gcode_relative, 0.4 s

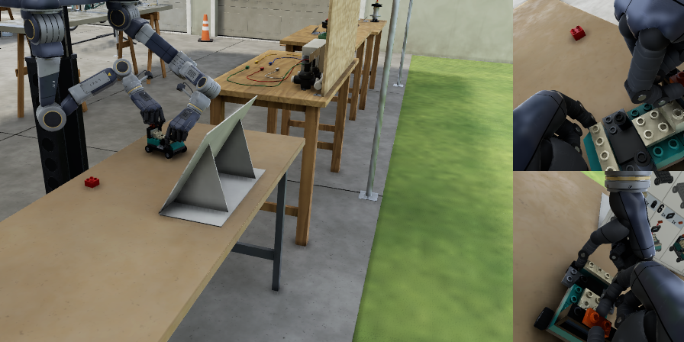R 359 -18 87, 3 4 -100, 99 -16 2, 4, tips 18 33 106, 19 59 108, 7 44 63, -10 42 56, -22 42 51. L 459 -32 48, -25 4 -97, 16 99 0, 39, tips 15 -10 125, 15 -82 125, 6 -45 62, -10 -43 56, -22 -42 51. Base. Camera 1379 -1465 684, -35 85 -40, 92 40 4

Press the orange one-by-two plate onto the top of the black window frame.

T1 G91 G1 X0.9 Y-0.5 Z-4.9 A0.0 B0.0 C0.0 S0.0
T2 G91 G1 X0.0 Y0.0 Z0.0 A0.0 B0.0 C0.0 S23.7
